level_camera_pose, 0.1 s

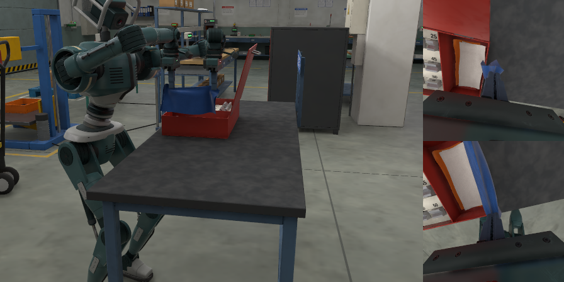R -168 266 1754, 0 100 -1, -19 -1 -98, 2. L 13 267 1722, 0 100 0, -19 0 -98, 2. Base. Camera 503, 0 28 96, 100 -1 0
R458567688500600499481499402002 L503567680500600500481500402002 B500500500

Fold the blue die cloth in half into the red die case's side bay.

R458567688500600500481499402000 L503567680500600500481500402000 B491528500
